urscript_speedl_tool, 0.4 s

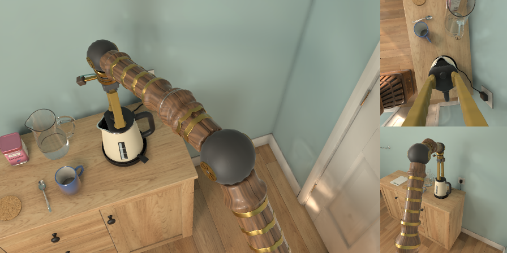R -255 1345 901, 0 100 0, -36 0 93, 57. Camera 1593, 1 85 53, 100 -1 0

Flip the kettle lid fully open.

speedl(in_tool([0.000, -0.001, 0.010, 0.00, 0.00, -0.01]), a=5)
rq_move(189)
